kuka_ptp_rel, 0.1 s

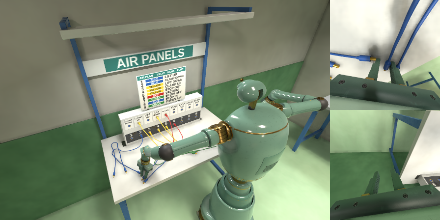R joints 83 116 -86 124 112 -65 10, 326 -496 208, 41 12 -91, -26 97 1, 31. L joints 66 88 -99 81 96 -69 139, 283 668 15, -14 25 -96, -89 -46 1, 27. Torso joints 338. Base. Camera -474 802 1079, 76 -33 -55, -43 -90 -4

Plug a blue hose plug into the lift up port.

L: GRIP(27.5)
